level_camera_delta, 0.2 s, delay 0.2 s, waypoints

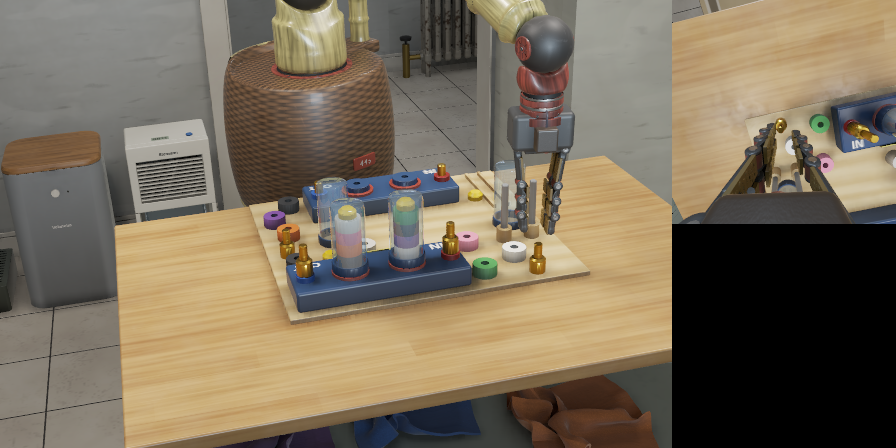R 276 665 1360, -1 100 0, -100 -1 -4, 25. Base. Camera 769, -2 44 90, 100 6 0

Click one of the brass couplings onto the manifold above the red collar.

R504506496499499499500 B500500500
